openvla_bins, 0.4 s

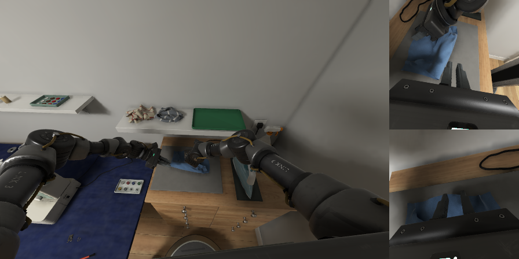R -9 149 900, -1 -4 100, 100 -1 1, 29. L -152 201 758, 78 47 40, -7 71 -70, 11. Base. Head -5 45. Camera 1644, 0 -71 -71

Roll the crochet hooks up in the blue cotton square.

127 127 129 127 128 128 66 128 128 129 128 128 128 26 128 128 128 128 128
